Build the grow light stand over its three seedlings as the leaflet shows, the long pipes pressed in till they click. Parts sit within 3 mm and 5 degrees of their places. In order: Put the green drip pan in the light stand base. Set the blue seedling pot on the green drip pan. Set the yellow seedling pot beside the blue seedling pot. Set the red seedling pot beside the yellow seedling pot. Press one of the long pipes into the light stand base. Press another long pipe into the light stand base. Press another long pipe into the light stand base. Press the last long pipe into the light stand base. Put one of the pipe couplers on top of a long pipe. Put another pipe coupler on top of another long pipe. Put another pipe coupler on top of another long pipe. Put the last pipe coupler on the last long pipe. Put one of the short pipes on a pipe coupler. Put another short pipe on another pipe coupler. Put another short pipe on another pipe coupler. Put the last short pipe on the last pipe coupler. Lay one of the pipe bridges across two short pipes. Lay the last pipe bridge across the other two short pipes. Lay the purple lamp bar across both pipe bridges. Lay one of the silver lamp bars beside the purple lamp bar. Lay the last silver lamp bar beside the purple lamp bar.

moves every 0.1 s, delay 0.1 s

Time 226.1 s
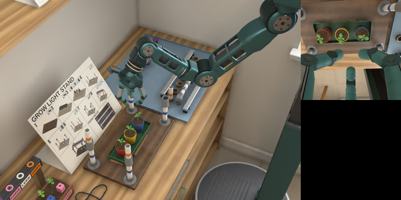C546 R481771515501600500586499551033t500475652i521512653m478513652e551747524

R521514552501510500500
R523514551501510500500
R526515549501510500500
R528517547500510500500
R531518545500510500500
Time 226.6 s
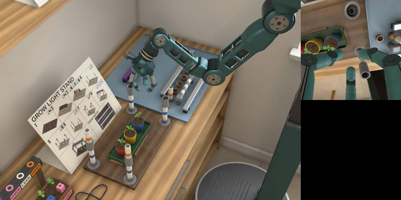C546 R493778541501600500594500534033t500475652i521512653m478513652e563755535

R533519543500511500500
R534521540501511500500
R535523537501510500500
R535524534500510500500
R535525530500510500500
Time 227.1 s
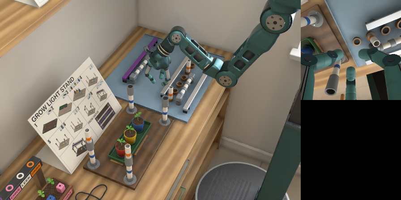C546 R510789562500600500599500516033t500475652i521512653m478513652e579762540

R530526523501508500500
R524528517501506499500
R515523510500504499500
R507513504
R501503501
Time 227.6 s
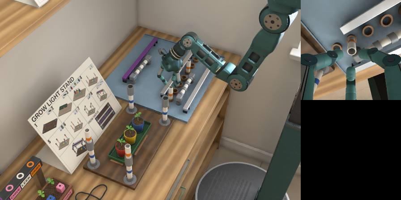C546 R523801572500600499600500505033t500475652i521512653m478513652e591766538

R499500500501500500500
hold
hold
R500506500
R500514500
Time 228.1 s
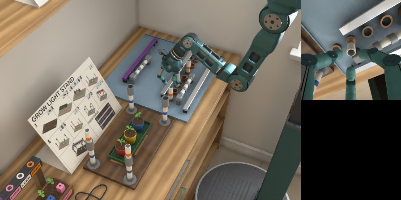C546 R522802572500600500600500504033t500475652i521512653m478513652e592766538

R500518500
R500518500
R500516500
R501514500
R500512500
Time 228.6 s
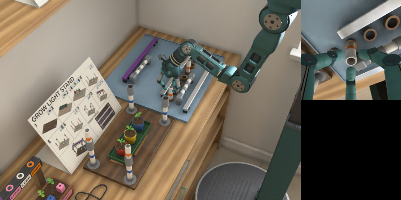C546 R522810572500600500600500504033t500475652i521512653m478513652e594766537

R500510500
R500505500
hold
R500500500
Rt500502500i497498500m502499500
Rt500504500i495497500m504498500
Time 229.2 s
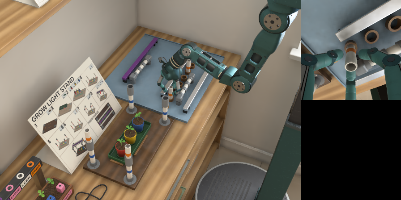C546 R523814572500600500600500504033t500475652i521512653m478513652e594767536

Rt500504500
Rt500504500i495497499m504498500
Rt500504500i495497499m504498500
Rt500504500i495497500m504498500
Rt500504500m504498500
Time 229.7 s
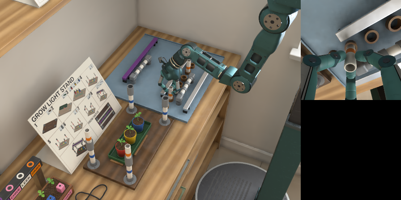C546 R523814572500600500600500504020t500481652i515508652m483510652e594767536

Rt500501500i499499500m501499500
Rt500506497i492495495m508495496
Rt500511494i485491490m515491491
R500500500t500515492i481489488m519489488
R500496500t500514493i483490489
R500492500
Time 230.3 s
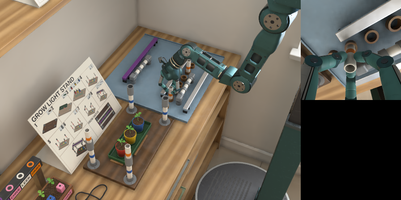C546 R523814572500600500600500504016t500484652i513507652m485509652e594767536

R500488500
R500486500
R500483500
R500483500
R500489500
